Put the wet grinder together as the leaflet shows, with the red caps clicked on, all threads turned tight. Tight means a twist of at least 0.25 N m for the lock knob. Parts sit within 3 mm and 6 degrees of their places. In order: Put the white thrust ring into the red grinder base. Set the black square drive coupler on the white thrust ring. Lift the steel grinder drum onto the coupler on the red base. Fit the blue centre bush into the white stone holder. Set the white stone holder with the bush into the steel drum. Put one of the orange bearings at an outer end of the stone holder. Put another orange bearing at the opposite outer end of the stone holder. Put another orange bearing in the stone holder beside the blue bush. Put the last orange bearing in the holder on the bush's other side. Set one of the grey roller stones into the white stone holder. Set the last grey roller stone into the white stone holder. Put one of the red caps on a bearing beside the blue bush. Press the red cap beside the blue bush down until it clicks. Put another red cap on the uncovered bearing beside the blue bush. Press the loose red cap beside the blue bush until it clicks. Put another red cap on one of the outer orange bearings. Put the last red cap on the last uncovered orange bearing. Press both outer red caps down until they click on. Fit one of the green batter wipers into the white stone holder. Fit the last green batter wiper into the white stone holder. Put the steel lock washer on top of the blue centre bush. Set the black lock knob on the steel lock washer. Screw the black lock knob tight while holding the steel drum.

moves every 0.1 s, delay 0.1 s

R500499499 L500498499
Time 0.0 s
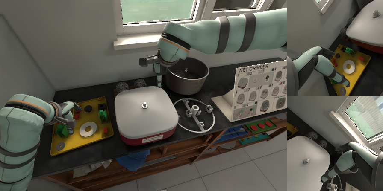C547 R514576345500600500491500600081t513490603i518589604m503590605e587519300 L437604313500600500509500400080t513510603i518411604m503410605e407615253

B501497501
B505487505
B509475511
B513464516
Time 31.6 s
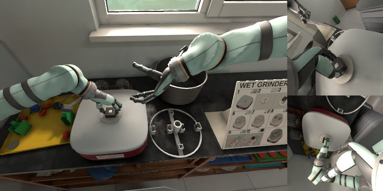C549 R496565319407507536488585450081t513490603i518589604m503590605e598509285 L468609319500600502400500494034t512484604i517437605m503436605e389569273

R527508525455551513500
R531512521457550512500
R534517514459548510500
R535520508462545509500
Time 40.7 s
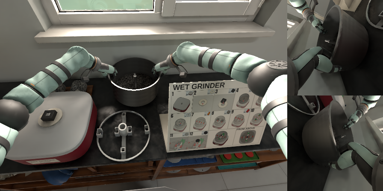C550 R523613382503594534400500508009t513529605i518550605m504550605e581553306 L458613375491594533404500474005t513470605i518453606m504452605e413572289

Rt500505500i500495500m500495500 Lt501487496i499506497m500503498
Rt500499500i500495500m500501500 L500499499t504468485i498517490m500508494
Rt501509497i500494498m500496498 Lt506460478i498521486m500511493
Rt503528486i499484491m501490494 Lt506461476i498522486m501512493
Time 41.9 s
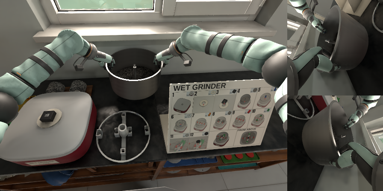C550 R523596380503594534400500508000t513533604i518543604m504547605e584542303 L458596374491594533403500474000t513466604i518457605m504454605e410563288

R501476472e515483492 L503476472
R502484461e521480487 L503484461
R499484454e520478485 L500485454
R493481453 L494481453
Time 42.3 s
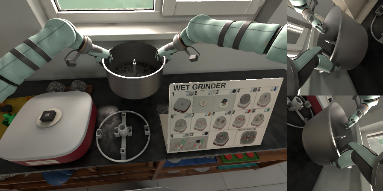C550 R524587370503594534400500508000t513533604i517543604m503547605e592532298 L459586363491594533404500474000t513466604i518457605m504454605e401560283

R487477454 L488477455
R484478456 L485479457
R483477459e499478491 L484477459
R483477460e497478491 L484477460499499500500
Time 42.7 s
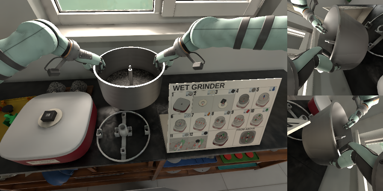C550 R520581352503594535400500508000t513534604i517543604m503547605e598523293 L454581346491594534404500474000t513466604i518457605m504454605e388557274

R483478459e494479492 L484478459
R483480457500500500500e493479492 L484481457
R484484458e492481493 L485484458
R485488462e490485496 L486488462t508456466m500518488
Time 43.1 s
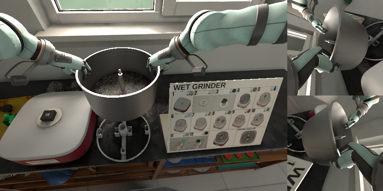C550 R513573335503594534400500508000t513534604i517543604m503547605e598513287 L447573328491594533404500473000t513466604i518457605m504454605e378550260

R488491469e490489498 L489491470
R491492477t508543466m501482488e492492499 L492492478
R495494486e495494499 L496493486
R499495493e496497500
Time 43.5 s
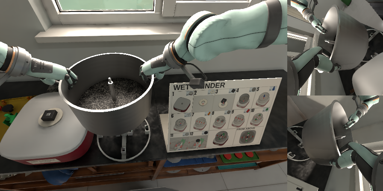C550 R508571323503594534400500508000t513534604i517543604m503547605e596507286 L442572317491594533404500473000t513467604i518457605m504454605e372545248

Re497500501
hold
hold
B500503500
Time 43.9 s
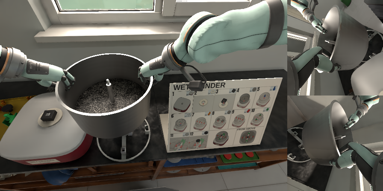C550 R507571322503594534400500508000t513533604i517543604m504546605e596506285 L441571315491594533404500473000t513467604i518457605m504454605e372544246

B500511500
R499494496 B501524500
B501536500
B501546500
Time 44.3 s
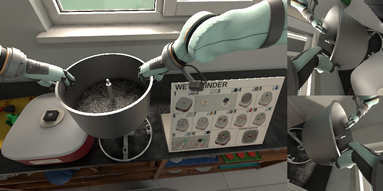C550 R506571322502594534400499508000t513533604i517543604m504546605e593506285 L441571315490594533404499473000t513467604i518457605m504454605e369544246

B501554500
B502560499
B502563499
B502563500
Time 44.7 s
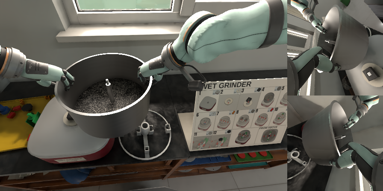C550 R507571322503594534400500507000t513534604i517543604m504546605e596506285 L441571315491594533404500473000t513467604i518457605m504454605e372544246

B501560500
B501555500
Li497528480m501519487 B501547500
Ri498474482 B501538500
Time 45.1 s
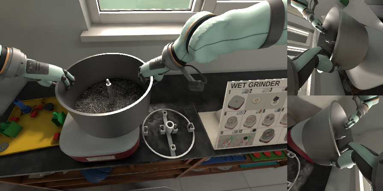C550 R507571322503594534400500508000t513534604i517543604m504546605e597506285 L442571315491594533404501473000t513467604i518457605m504454605e373544246

B501527500
B501514500
hold
hold
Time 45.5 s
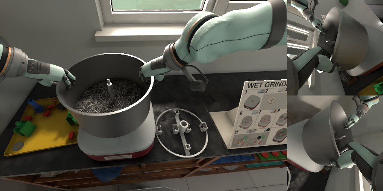C550 R508571322503594534400501508000t513534604i518543604m504547605e599507285 L443571315492594533404501473000t512467604i518458605m503454605e374544247

hold
hold
hold
hold
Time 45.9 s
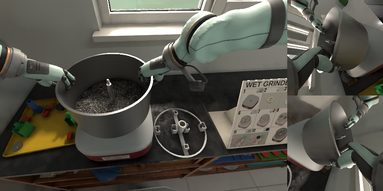C550 R507571322502594534400500507000t513534604i518543604m504546605e595506285 L441571315491594533404500473000t512467604i518458605m503454605e371544246

hold
hold
hold
R502497496 L502496496
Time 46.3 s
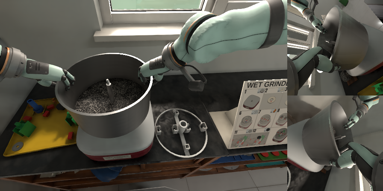C550 R507571322503594534400500508000t513534604i518543604m504546605e596506285 L442571315491594533404500473000t512467604i518458605m503454605e372544247

R501500496 L501499496
R501502496500500500500 L501502496
R501504496 L502503496
R502504496 L502502497
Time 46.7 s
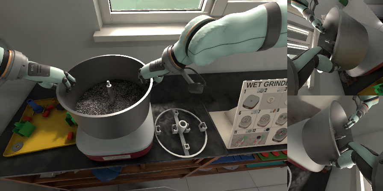C550 R507573321502594534400500507000t513534604i518543604m504547605e596507285 L442573315491594533404500473000t512467604i518457605m503454605e372545246

R502502496 L502502497
R501500497 L502500496
R501499497 L501498496
hold
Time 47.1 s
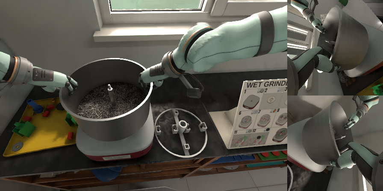C550 R507577321502594534400500507000t513534604i518543604m504546605e595508286 L442577315491594533404500473000t512467604i518458605m503454605e371546246

R501495496
hold
Li497527481m501520486
hold
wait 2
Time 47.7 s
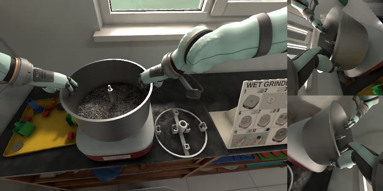C550 R507577321502594534400500507000t513534604i518543604m504547605e595509287 L442577315491594533404500473000t512467604i518457605m504454605e371546246

R501496497 L502495497
R501497497 L502496497
R501497497 L501497497
R501497496 L501497497
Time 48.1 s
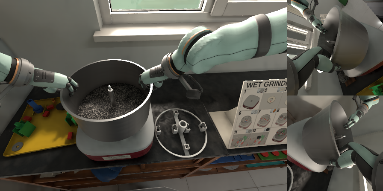C550 R507578321502594534400500507000t513534604i518543604m504547605e595509287 L442577315491594533404500473000t513467604i518457605m504454605e371546246

R501497496 L501497497
R501498497 L502497497
R501499497 L502498497
R501498496 L501498497
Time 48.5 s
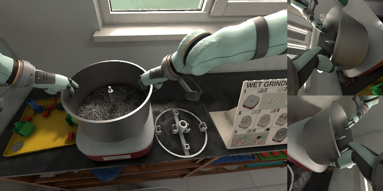C550 R507579321503594534400500507000t513534604i518543604m504547605e595510288 L442579315491594533404500473000t513467604i518457605m504454605e371547246

R501497496
hold
hold
hold
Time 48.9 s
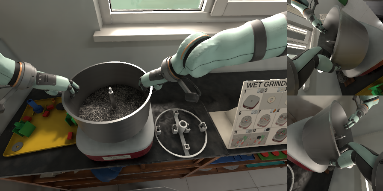C550 R507580321502594534400500507000t513534604i518543604m504547605e595510288 L442580315491594533404500473000t513467604i518457605m504454605e371547246

R501497497i498475483m500482488 L501497497
R500500497 L501500497
R500501497 L501501497
R501500497 L501500497500500500500
R501499497 L502499497
